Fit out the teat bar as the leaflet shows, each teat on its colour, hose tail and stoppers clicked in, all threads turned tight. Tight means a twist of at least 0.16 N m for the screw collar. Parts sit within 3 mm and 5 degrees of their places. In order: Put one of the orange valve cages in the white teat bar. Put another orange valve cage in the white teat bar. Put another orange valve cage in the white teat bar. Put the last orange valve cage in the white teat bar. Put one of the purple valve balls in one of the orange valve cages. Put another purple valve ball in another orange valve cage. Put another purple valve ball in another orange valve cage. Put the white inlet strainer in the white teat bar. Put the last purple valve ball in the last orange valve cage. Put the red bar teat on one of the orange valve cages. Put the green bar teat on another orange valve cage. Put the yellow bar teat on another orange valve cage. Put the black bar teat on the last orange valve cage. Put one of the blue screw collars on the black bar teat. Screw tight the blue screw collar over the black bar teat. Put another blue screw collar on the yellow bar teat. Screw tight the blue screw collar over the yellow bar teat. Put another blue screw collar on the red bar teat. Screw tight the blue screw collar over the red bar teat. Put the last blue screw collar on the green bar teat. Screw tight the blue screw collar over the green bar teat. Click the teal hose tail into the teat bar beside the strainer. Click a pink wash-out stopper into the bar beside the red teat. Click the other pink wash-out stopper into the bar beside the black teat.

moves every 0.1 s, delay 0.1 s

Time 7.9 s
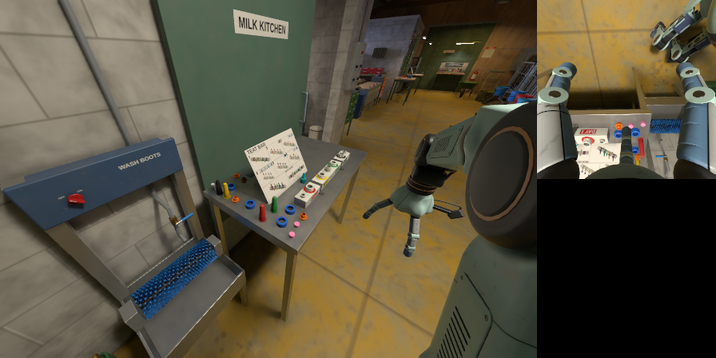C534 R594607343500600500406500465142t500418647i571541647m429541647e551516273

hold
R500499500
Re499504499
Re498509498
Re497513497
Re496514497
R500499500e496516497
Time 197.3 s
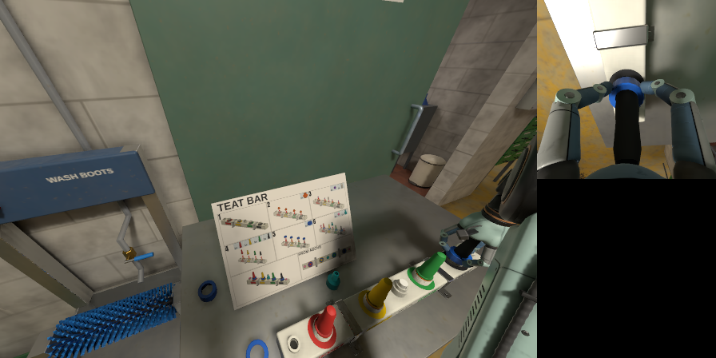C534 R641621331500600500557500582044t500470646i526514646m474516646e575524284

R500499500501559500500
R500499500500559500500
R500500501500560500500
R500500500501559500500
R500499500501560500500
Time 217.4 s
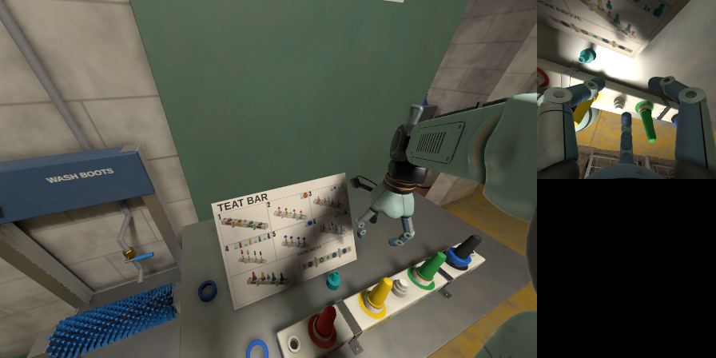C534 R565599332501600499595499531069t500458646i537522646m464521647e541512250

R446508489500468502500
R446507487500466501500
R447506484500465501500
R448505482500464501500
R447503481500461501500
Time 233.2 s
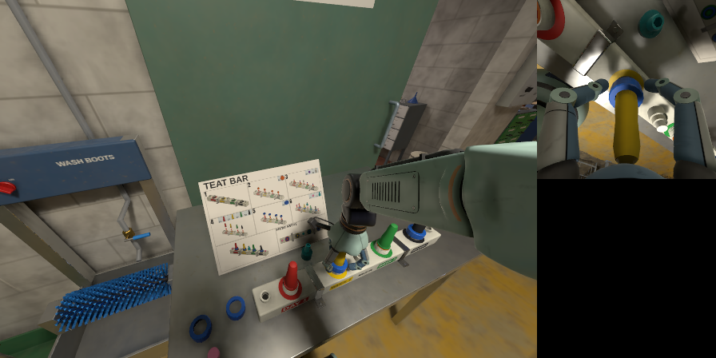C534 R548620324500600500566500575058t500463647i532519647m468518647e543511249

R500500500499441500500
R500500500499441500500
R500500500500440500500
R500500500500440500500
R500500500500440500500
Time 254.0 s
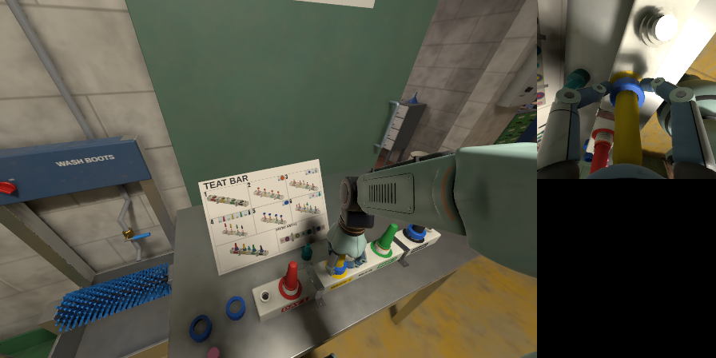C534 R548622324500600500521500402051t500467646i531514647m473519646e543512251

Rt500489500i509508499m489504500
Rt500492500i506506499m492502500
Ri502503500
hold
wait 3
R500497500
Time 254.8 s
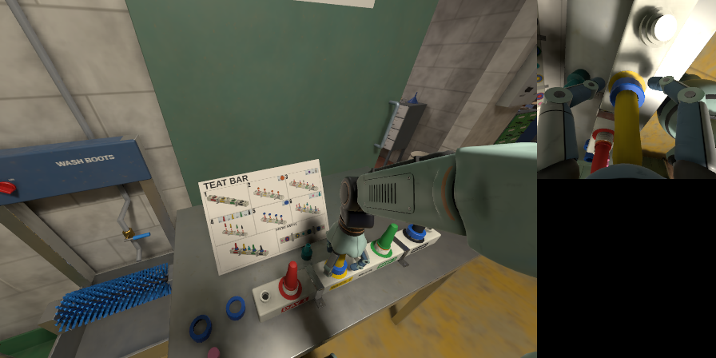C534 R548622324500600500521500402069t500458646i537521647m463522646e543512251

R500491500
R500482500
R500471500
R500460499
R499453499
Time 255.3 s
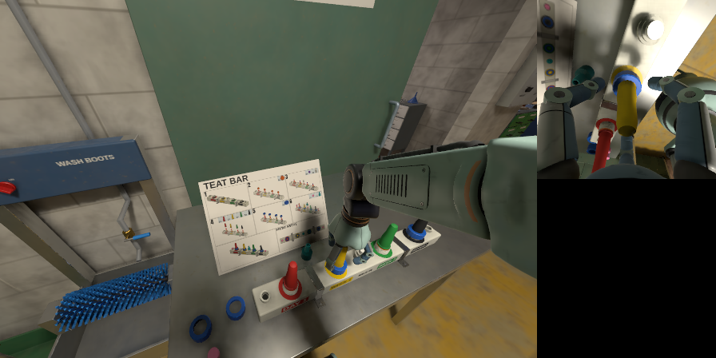C534 R548609324500600500521500402069t500458646i537521647m463522646e542511244

R492453497500492500500
R479461492499478500500
R466475487499464500500
R456490483499455500500
R452501483499451501500
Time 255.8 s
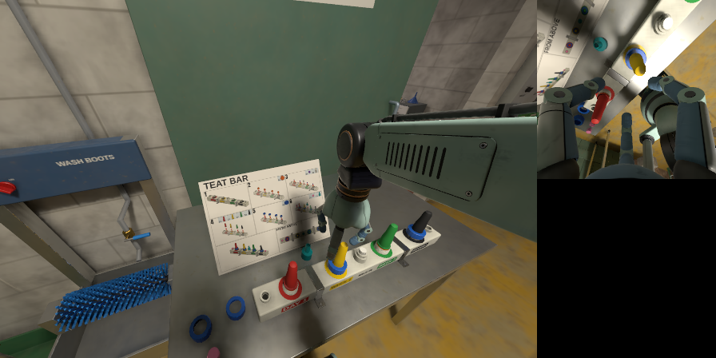C534 R532592318501600500570499429069t500458646i537521647m463522646e547511234

R450507483499448501500
R450510484499449501500
R451512485499451501500
R450514485499450501500
R450515484499451501500
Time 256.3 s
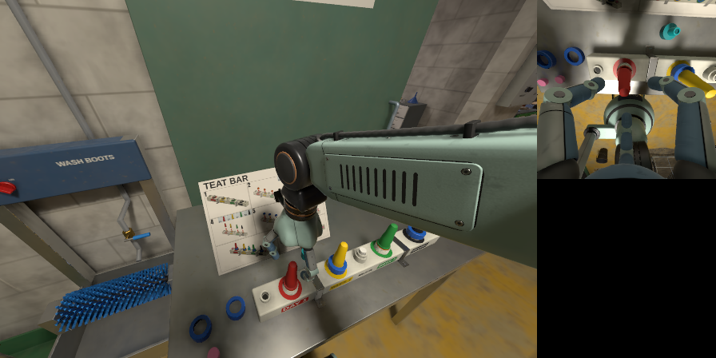C534 R508597310501600500600499506069t500458646i537521647m463522646e556511242

R451516484499452502500
R451517483499452502500
R452519483500452501500
R454521483500454501500
R455523483499456501500
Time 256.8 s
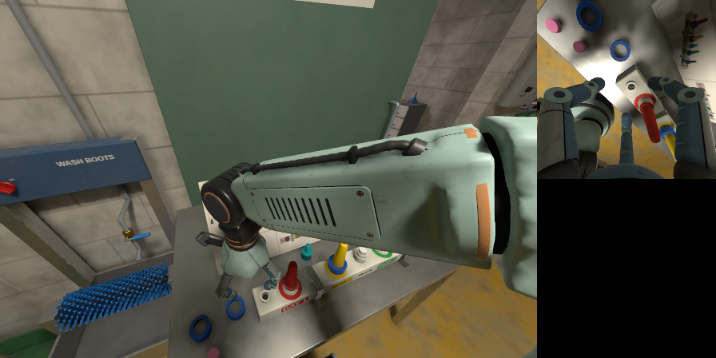C534 R482606300501600501559499581069t500458646i537521647m463522646e550512255

R454526483499455501500
R455529483499456501500
R459532484499459501500
R465533487500466501500
R474533491500475501500
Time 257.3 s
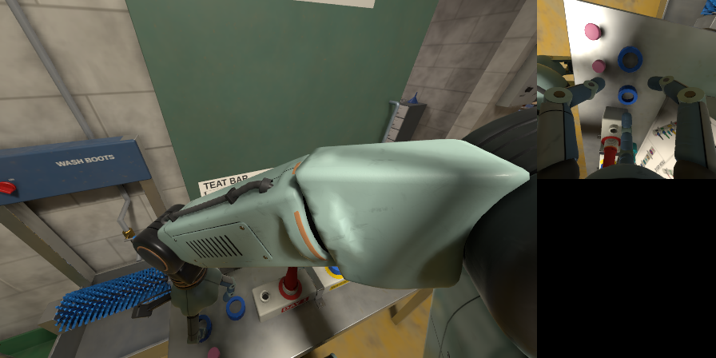C534 R460621292501600500486500599069t500458646i537521647m463522646e531516266

R484529494499484501500
R492522497499492501500
R498513499500497501500
hold
R500501500500500500500
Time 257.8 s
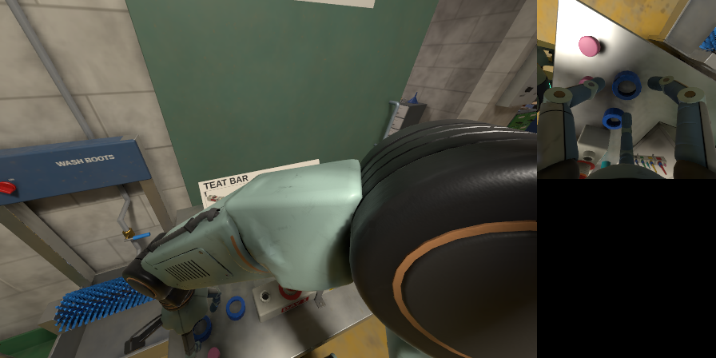C534 R456631290500600500471500596069t500458646i537521647m463522646e524518268

hold
hold
R500505500t500505500i495498499m504497500
R499511500i495498499
R499513501t500505500i495498500
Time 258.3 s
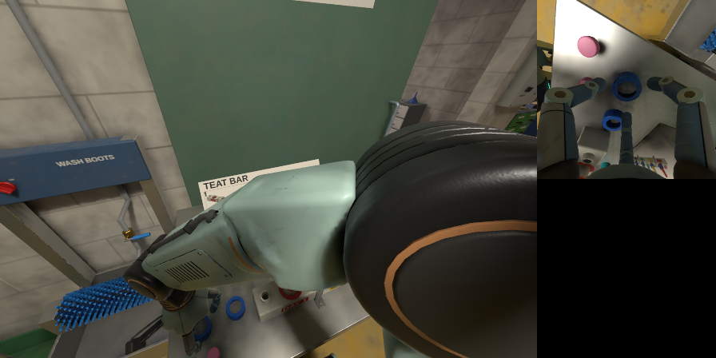C534 R455633290500600500471500596062t500461646i534519646m466520646e523519269

R500513501t500505500i496498500m504498500
R500509500t500505500i496498500m504498500
R500506499t500505500i496498500m504498500
Rt500505500i496498500m504498500
R500501500t500505500i496498500m504498500
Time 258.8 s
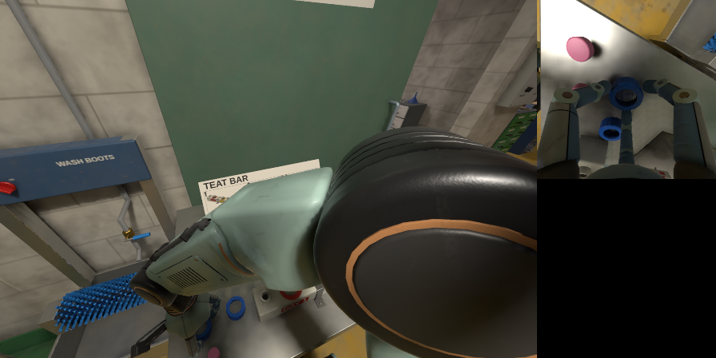C534 R455637290500600500471500596049t500469647i528516646m471517646e520520270

Rt500499500i496498500m499500500
Rt500501500i499499500m501499500
R500499500500499500500t500510497i490494496m511493496
R501491500500494500500t500519493i481489491m522487491
R503482501500487500500t500523490i474485486m527484486
R508472503500473500500
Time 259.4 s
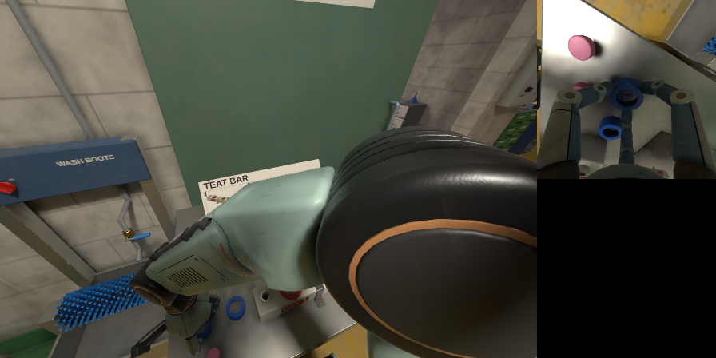C534 R456635290500600500465500594044t500471646i526515646m473516646e523519269

R514466505500460500500t500521491i475485488m526484487
R521464507500453500500
R527465509500450499500
R530467510500448499500
R532469511500447499500
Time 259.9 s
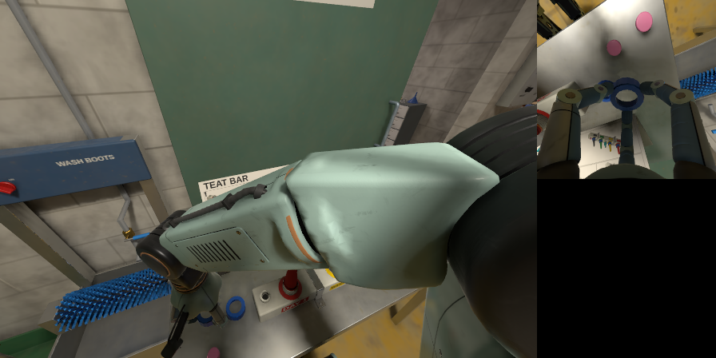C534 R468615294499600500405499531044t500471646i525515646m473517646e540514262

R534470511500447499500
R535472511500448499500
R536473512500447499500
R537475513500447499500
R537477513500448499500
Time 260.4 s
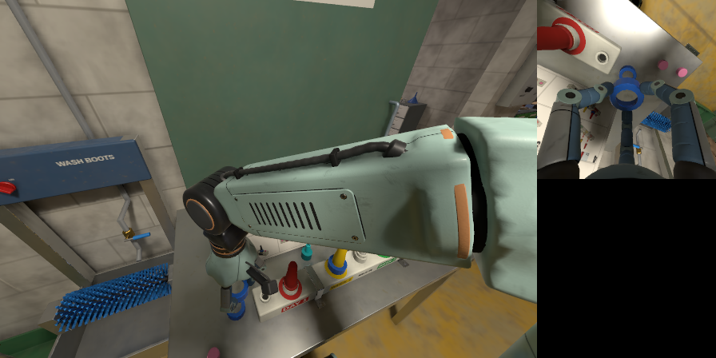C534 R485601300499600500416499446044t500471646i525515646m473517646e554511252

R539477513501447499500
R540480513501447499500
R540483513500449498500
R535490512500455498500i475486487m525483487
R530497511500462499500
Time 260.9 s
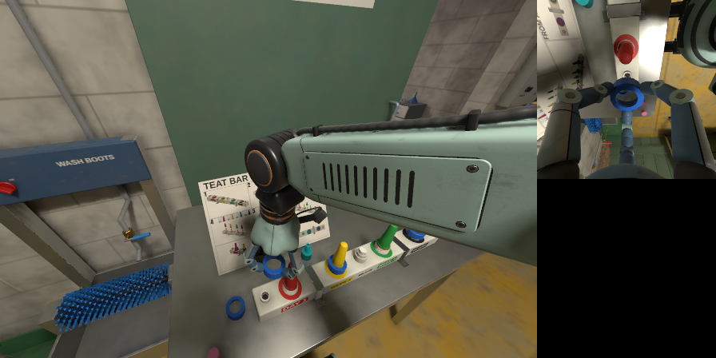C534 R506590307500600500496500400044t500471646i525515646m473516646e558511239

R519503507500473499500
R509507503501484499500
R503506501501492499500
R501502501
hold
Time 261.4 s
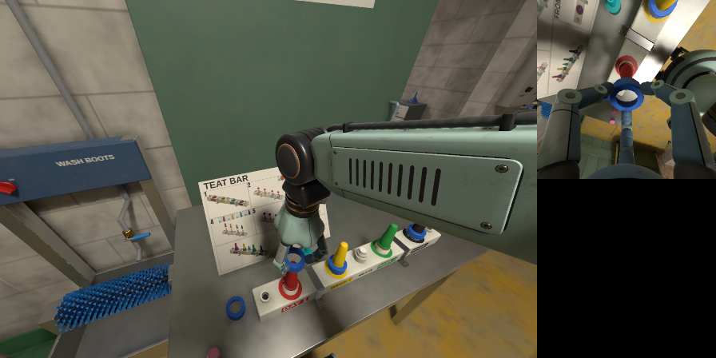C534 R513592310500600500532500405044t500471646i525515646m473516646e557511237

hold
R500510501
R500521501
R500531501
R500537501
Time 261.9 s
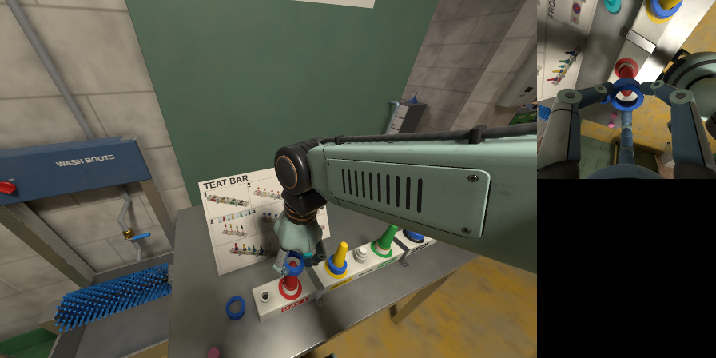C534 R513600310501600500532500405044t500471646i525515646m473516646e556511239

R500538500
R500534500500500501500
R501528500
R500520500
R500514499
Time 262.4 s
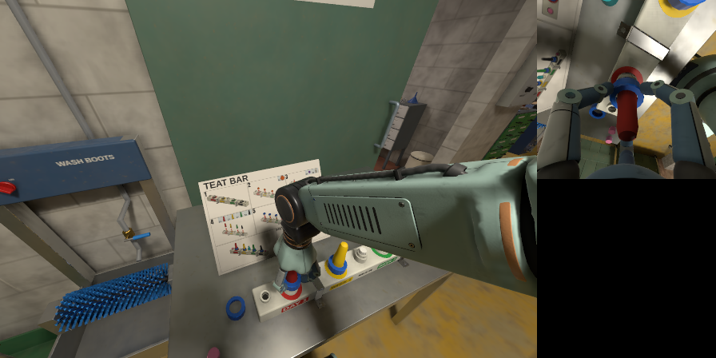C534 R513617310500600500531500405044t500471646i525515646m473516646e552511245

R500509500
R500504500
hold
hold
R500503500500513499500
R500503500500529499500
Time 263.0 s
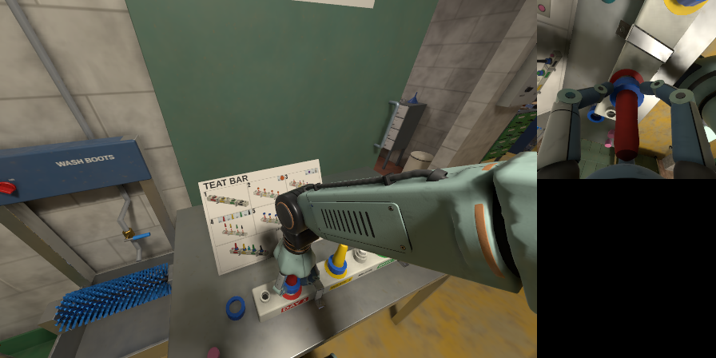C534 R513619310500600500529500404043t500471646i525514646m474516645e551511246

R500503500500543500500
R500503499500554500500
R500503499500559500500
R499503499500560500500i474488487m523483488
R499503499500560500500
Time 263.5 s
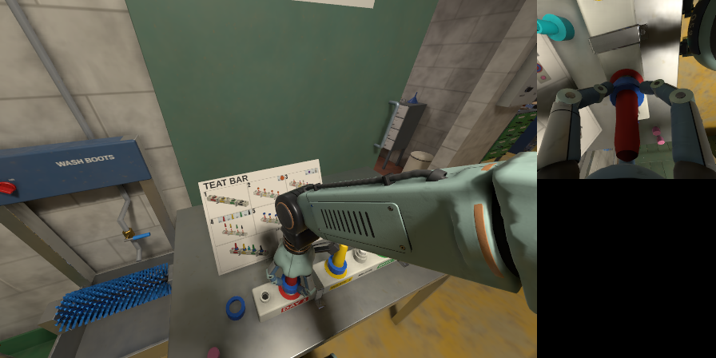C534 R513619310500600500434500425043t500471646i526514646m474516645e551511246

R499503499500560500500
R499503499500560500500
R499503500500560500500
R499503500500561500500
R498503500500561500500
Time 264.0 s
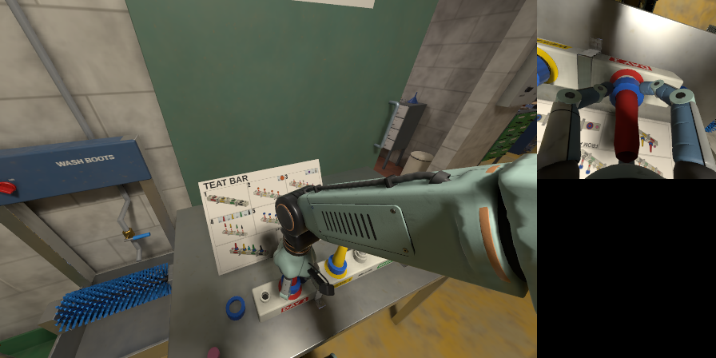C534 R513619310500600501401500515043t500471646i525514645m473515645e551511246

R498503500500559500500
R499503500499560500500i476488488
R499502501499561501500
R499503501500560501500
R499503501500560500500
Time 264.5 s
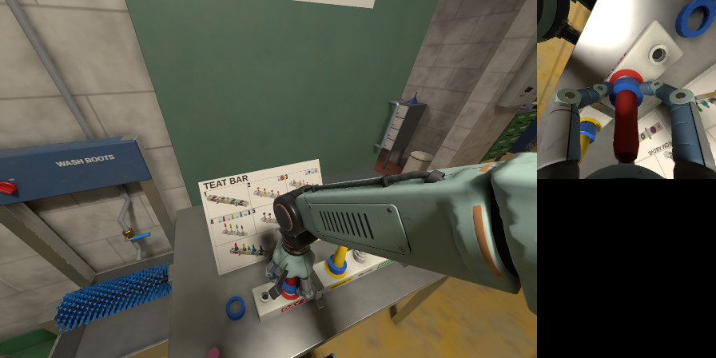C534 R512619310500600500469500595043t500471646i525514645m473515645e551511246

R499502501500561500500
R499503501500559500500
R500503501501559501500
R500502501501560501500
R500502501500562500500
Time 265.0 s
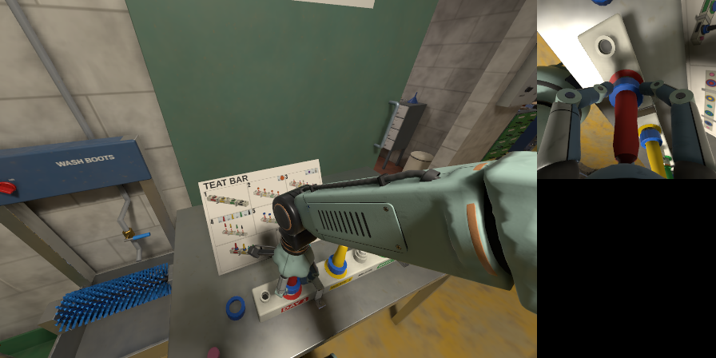C534 R512619310500600500572500570043t500471646i525515645m473515645e551511247

R500503501500560500500
R500503500500560501500
R500502500501561501500
R500503500501559500500
R500503500500550500500
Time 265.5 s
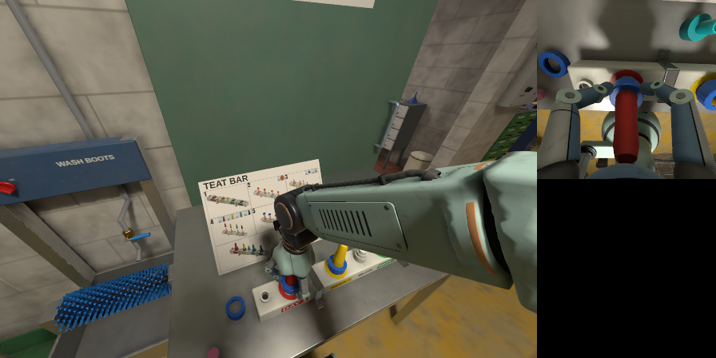C534 R512619311500600500590500457043t500471646i525515645m473516645e551511247

R500502500500541500500
R500502500500524500500
hold
hold
hold
